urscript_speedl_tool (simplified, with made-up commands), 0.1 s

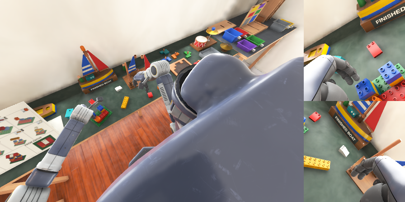R -65 549 414, 0 100 0, -81 0 59, 73, tips 15 2 124, 24 89 126, 6 92 125, -10 40 66, -21 39 60. L -382 636 265, -2 100 2, 80 3 -60, 42, tips 15 -18 124, 24 -75 125, 6 -76 125, -10 -41 64, -22 -39 58. Base. Camera 725, 0 87 50, 100 0 0

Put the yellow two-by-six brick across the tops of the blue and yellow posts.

right: speedl(in_tool([0.114, 0.142, 0.121, -0.02, -0.01, -0.72]), a=5)
right: rq_move(117)
right: set_thumb([0.000, 0.043, -0.001])
right: set_index([0.000, -0.027, 0.000])
right: set_middle([0.000, -0.031, 0.000])
right: set_ring([0.000, 0.000, 0.000])
right: set_little([0.000, 0.000, 0.000])
left: speedl(in_tool([-0.096, 0.167, 0.011, -0.06, 0.00, 0.51]), a=5)
left: rq_move(142)
left: set_thumb([0.000, 0.000, 0.000])
left: set_index([0.000, 0.000, 0.000])
left: set_middle([0.000, 0.000, 0.000])
left: set_ring([0.000, 0.000, 0.000])
left: set_little([0.000, 0.000, 0.000])
set_base([0.000, 0.000, 0.00])
